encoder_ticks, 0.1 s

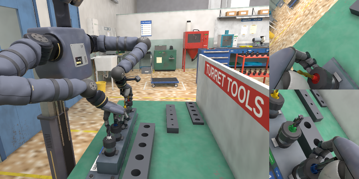R joints 56 71 -88 137 37 -47 40, 371 -179 120, 0 0 -100, 77 64 0, 43, tips 16 16 124, 24 74 125, 6 74 126, -10 42 56, -22 42 51. L joints 89 14 -118 120 87 -101 -163, 328 121 121, -3 1 -100, -1 -100 -1, 42, tips 16 -15 124, 24 -74 126, 6 -71 125, -10 -43 56, -22 -42 51. Torso joints 809. Base. Camera 646 -811 494, -27 92 -29, 96 27 -4
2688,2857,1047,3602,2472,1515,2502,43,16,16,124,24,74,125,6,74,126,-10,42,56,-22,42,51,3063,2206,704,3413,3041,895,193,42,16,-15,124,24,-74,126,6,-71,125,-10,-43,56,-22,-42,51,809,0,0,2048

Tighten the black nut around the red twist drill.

2689,2856,1047,3600,2474,1515,2501,28,17,37,120,23,64,123,6,63,122,-11,41,57,-22,42,51,3062,2207,705,3412,3039,894,193,27,18,-34,121,23,-62,123,6,-62,123,-11,-43,56,-22,-42,51,809,0,0,2048
